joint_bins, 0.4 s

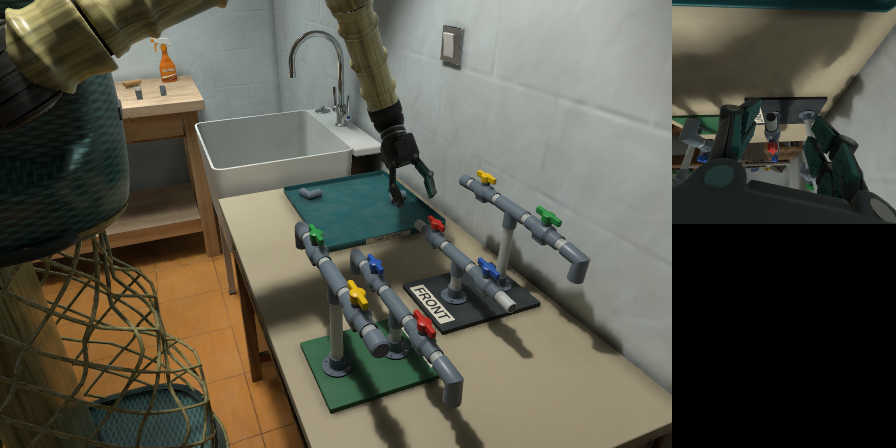R joints 114 -6 22 84 113 67 -10, 812 -116 154, 7 -65 -75, 96 -17 24, 67. Torso joints 753. Base. Camera 278 -1031 653, 30 82 -48, 94 -35 -2

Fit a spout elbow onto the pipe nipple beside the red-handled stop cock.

128 124 133 122 133 112 180 152 128 128 128 128
